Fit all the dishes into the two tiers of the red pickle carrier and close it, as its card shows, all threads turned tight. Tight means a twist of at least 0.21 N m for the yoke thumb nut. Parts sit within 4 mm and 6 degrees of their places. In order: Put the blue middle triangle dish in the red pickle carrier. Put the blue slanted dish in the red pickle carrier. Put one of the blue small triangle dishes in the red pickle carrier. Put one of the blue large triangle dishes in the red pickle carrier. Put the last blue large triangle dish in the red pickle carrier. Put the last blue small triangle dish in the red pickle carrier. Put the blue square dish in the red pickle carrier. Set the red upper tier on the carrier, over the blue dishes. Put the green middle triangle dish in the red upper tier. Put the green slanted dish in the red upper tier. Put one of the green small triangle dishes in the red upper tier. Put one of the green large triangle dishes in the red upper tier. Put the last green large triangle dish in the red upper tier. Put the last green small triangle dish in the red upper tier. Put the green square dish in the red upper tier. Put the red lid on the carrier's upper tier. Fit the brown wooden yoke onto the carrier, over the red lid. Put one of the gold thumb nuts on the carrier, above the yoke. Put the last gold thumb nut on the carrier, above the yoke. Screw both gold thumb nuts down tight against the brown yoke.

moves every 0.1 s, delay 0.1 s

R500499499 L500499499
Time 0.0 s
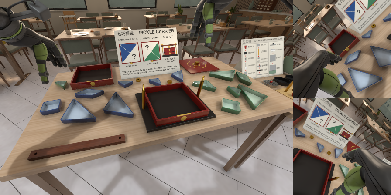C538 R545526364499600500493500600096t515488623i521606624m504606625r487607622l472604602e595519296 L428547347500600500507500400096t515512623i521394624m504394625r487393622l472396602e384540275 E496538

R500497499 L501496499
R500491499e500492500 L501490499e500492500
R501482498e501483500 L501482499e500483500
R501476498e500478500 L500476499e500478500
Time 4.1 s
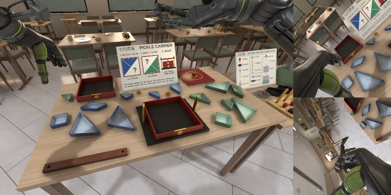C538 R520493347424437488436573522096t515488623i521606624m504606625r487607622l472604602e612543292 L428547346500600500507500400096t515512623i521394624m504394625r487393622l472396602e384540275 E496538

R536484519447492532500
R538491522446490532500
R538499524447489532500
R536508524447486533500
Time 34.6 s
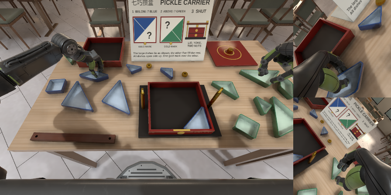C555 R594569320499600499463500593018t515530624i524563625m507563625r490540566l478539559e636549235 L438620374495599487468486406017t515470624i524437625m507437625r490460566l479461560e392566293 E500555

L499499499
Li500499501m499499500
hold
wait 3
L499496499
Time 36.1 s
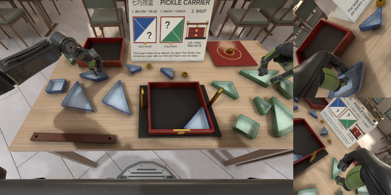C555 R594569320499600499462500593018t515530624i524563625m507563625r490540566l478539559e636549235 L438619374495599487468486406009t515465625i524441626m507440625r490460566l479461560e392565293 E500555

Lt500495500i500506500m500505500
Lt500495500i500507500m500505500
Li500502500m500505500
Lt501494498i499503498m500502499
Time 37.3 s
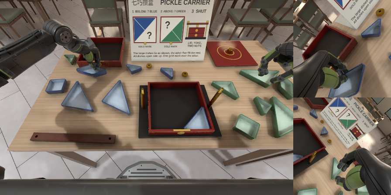C555 R594569320499600499463500593018t515530624i524563625m507563625r490540566l478539559e636549235 L440606373495599487468486406000t515460624i524446626m506445625r490460560l479461555e392561293 E500555

L520451485500497500500r500499497l500499498e503479506
L527455480500497500500e504478506
L532461476499497500500
L536467473499497500500i497509496r499499499l500499499
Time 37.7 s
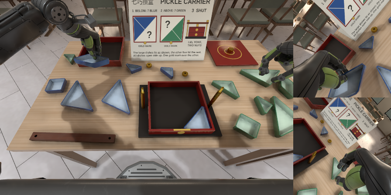C555 R594569320499600499463500593018t515530624i524563625m507563625r490540566l478539559e636549235 L449586366496599487472487405000t515460624i524446626m506445625r491459557l479460552e392552294 E500555

L539473471499496500500
L540478469500495500500
L542482468500496500500r500499499l500499499
L542486468499496500500
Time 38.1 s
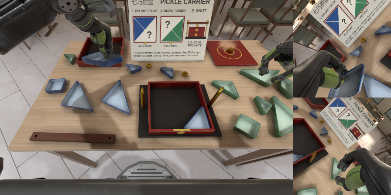C555 R594569320499600499463500593018t515530624i524563625m507563625r490540566l478539559e636549236 L467575353496599487478487403000t514460624i523446625m506445625r490458557l478459552e397546299 E500555

L543490467499495500500
L543494467499495500500
L544497466499496500500e533487517
L543500467500496500500
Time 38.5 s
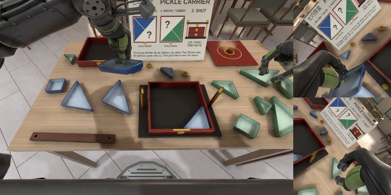C555 R594569320499600499463500593018t515530624i524563625m507563625r490540566l478539559e636549236 L486572339497599486485486402000t514460624i523446625m506445625r490458556l478458551e408542306 E500555

L543503467500495500500e539484514
L543507467499495500500e542483512
L542510467499496500500e544479508
L541515467499496500500e546483506
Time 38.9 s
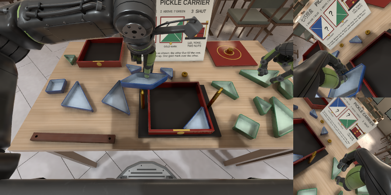C555 R594570320499600499463500593018t515530624i524563625m507563625r490540566l478539559e636549235 L505575324498599486492486401000t514460624i523446625m506445625r490458556l478458551e425536312 E500555

L539520469500495500500e548492505
L535527473500496499500
L530533476500497499500
L521535483500497500500
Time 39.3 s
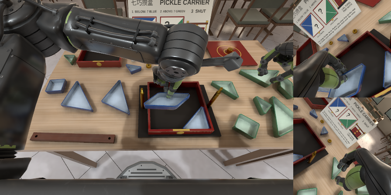C555 R594570320499600499463500593018t515530624i524563625m507563625r490540566l478539559e635549236 L522586312499599486498486401000t514460624i523446625m506445625r490458556l478458551e445533315 E500555

L513535488500498500500
L506529493
L501521497e504519502
L499511498
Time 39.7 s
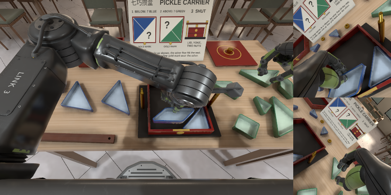C555 R594569320499600499463500593018t515530624i524563625m507563625r490540566l478539559e635549236 L527600308499599486500486401000t514460624i523446625m506445625r490458556l478458551e455541316 E500555

L499503499
hold
hold
L500503500500496501500
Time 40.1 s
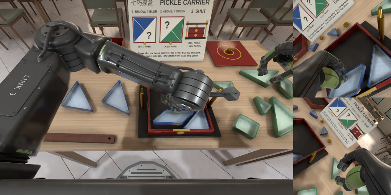C555 R594570320499600499462500593018t515530624i524563625m507563625r490540566l478539559e635549236 L527602308499599486500486401000t514460624i523446625m506445625r490458556l478458551e455544316 E500555

L501508500500494503500t503485494i499508497m499508496r500499500
L500512500500496502500
L499515499500498501500
L499515498e502517501
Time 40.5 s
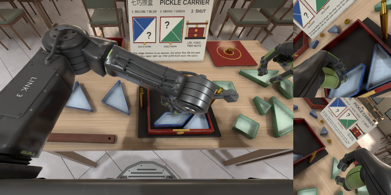C555 R594570320499600499463500593018t515530624i524563625m507563625r490540566l478539559e635549236 L528607308498599486507486401000t515460624i524446625m506445625r490457556l478458551e458546316 E500555

L499513498e501522500
L499511498e500517500
L499509497
L499507497
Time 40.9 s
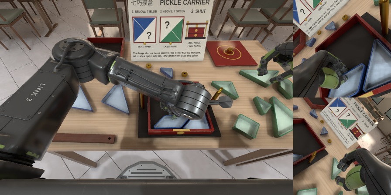C555 R594570320499600499463500593018t515530624i524563625m507563625r490540566l478539559e635549236 L528613308497599486507486401000t515460624i524446625m506445625r490457556l478458551e459553316 E500555

L499504498e501511499
L499502499
hold
hold
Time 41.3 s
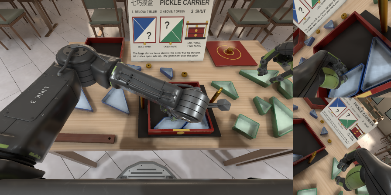C555 R594570320499600499462500593018t515530624i524563625m507563625r490540566l478539559e635549236 L528615307497599486507486401000t515460624i524446625m506445625r490457556l478458551e459557316 E500555

hold
L499500499t501492498i499504499m500504499
Lt501500500i500501500m500501500
Lt500502500i500498500m500498500
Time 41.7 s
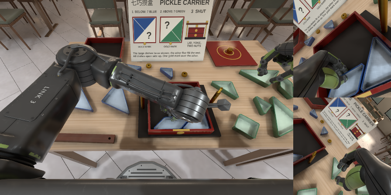C555 R594570320499600499462500593018t515530624i524563625m507563625r490540566l478539559e635549236 L528615307497599486507486401000t514461624i524446626m506445625r490457556l478458551e459557316 E500555

Lt500504500i500495500m500495500
Lt500508500i500489500m500491500r500501502l500501501
Li500492500m500493500r500500504l501502505
Lr500501503l500501503
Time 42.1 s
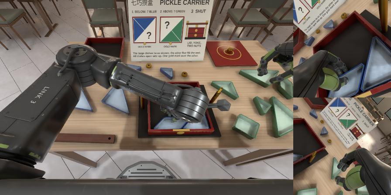C555 R594570320499600499463500593018t515530624i524563625m507563625r490540566l478539559e635549236 L528615307497599486507486401013t514467625i524439626m506438625r490458557l478459552e459557316 E500555

Lr500502506l501501505
Ll500501504
Lm501500500r500499503
R497504501 L499492499r500500502l500500502
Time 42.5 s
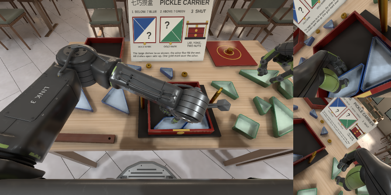C555 R594570320499600499463500593018t515530624i524563625m507563625r490540566l478539559e635549236 L528615307497599486507486401018t515470625i524436626m506436625r490460563l478460558e459557316 E500555

R494513504500501500500 L497480500r500500502
R487519510500503500500 L493467501501501500500l501500501e494481502
R479519518500505499500 L488459501501502499500r500501501e490461501
R471517525500506499500 L479456502501503499500e478443499
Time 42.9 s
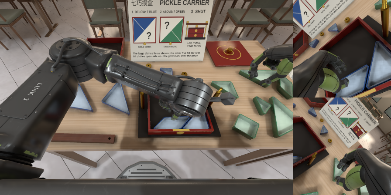C555 R590576323499600499465501594018t515530624i524563625m507563625r490540566l478539559e635549237 L526605307497599487506487401018t515470625i524436626m507436625r490459565l479460559e457553316 E500555

R467514530500507500500 L469457502501504500500e468441494
R464510533500508500500 L462460503501504500500e458456492
R463508533500508499500 L457466503501505500500e451475491
R463506533500508499500 L453472504501506500500e445487489
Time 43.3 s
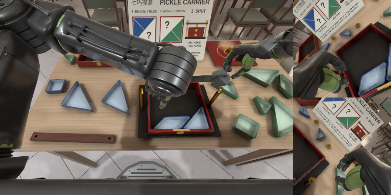C555 R575582337499600498476502597018t515530624i524563625m507563625r490540566l478539559e633548256 L512587309497599489500489401018t515470625i524436626m507436625r490460566l479461559e443530314 E500555

R463506534501508499500 L449476504501506500500
R464506534501508499500 L448480504501506499500
R464506534500508500500 L447483504502506499500
R464507534500508500500 L446485504502506500500
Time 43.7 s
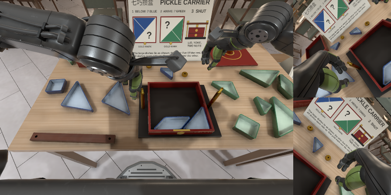C555 R560585352500600497488503599018t515530624i524563625m507563625r490540566l478539559e624547278 L491577311498600491491491401018t515470625i524436626m507436625r490460566l479461559e417527307 E500555

R463509533501507499500e466498540 L446488504502506500500
R464511533501507499500 L446490504502506500500
R465513533501508500500 L445491505502506499500
R467518531500507500500 L445492505501506499500
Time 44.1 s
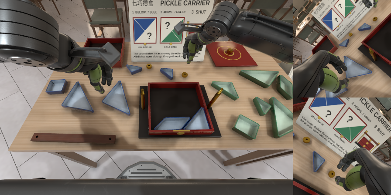C555 R544591367500600497499503600018t515530624i524563625m507563625r490540566l478539559e609547296 L467573313497600494482494402018t515470625i524436626m507436625r490460566l479461559e390533290 E500555

R470522528500506500500 L446493504501506500500
R476526523501506500500 L446493504502506500500
R484529516501504500500 L446494505502506499500
R492526509501502500500e484510508 L446495505502505499500
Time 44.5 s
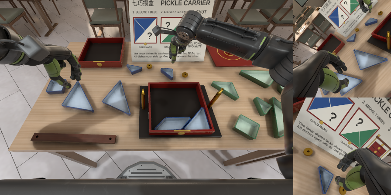C555 R532602379499600496509504600018t515530624i524563625m507563625r490540566l478539559e594552307 L443571316498600496473496404018t515470625i524436626m507436625r490460566l479461559e373542264 E500555

R498521503 L447496504502505500500
R500513501501501500500 L451497504502505500500
R501505500 L458497504502505500500
R501501499500500500500 L465498503501504500500
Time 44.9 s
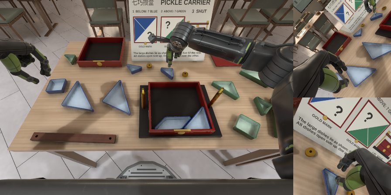C555 R530609381500600497511503599018t515530624i524563625m507563625r490540566l478539559e589555309 L421569319500600499466499406018t515470625i524436626m507436625r490460566l479461559e368548243 E500555

L474498502501503500500
L485499500
L494499499
hold
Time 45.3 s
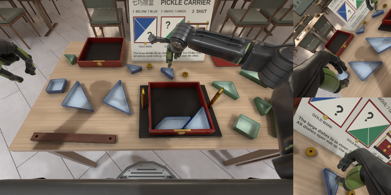C555 R530610381500600497510503599018t515530624i524563625m507563625r490540566l478539559e589555309 L411569320500600500462500407018t515470625i524436626m507436625r490460566l479461559e368549236 E500555

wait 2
R501499499
R502499499 L502499499
R503499499 L503499499
hold
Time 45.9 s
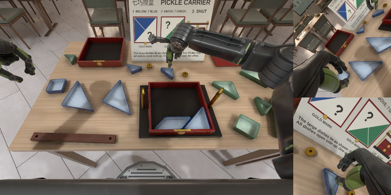C555 R531610381500600497510503599018t515530624i524563625m507563625r490540566l478539559e589555309 L411569320500600500462500407018t515470625i524436626m507436625r490460566l479461559e368549236 E500555

hold
hold
R500510499
R499520499500501501500 L501498499
R499521499
